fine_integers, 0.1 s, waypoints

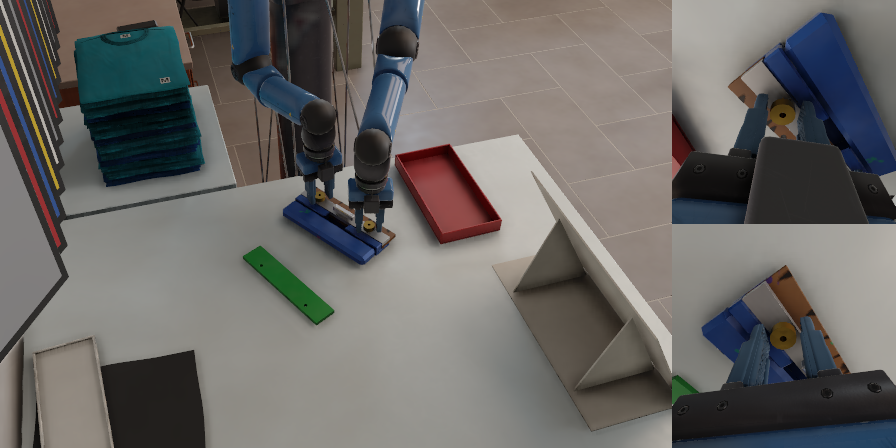R 348 -209 43, 0 0 -100, 8 100 0, 35. L 491 -163 42, 0 0 -100, -48 -88 0, 34. Camera 1445 -810 1186, -61 36 -70, 51 86 0
34761,-20862,4304,-1293,-31387,45,3466,49076,-16337,4201,30403,-7749,-48,3409

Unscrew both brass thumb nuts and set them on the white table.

34764,-20897,4337,-13849,-28183,54,3466,49071,-16335,4288,24691,-19370,-72,3409
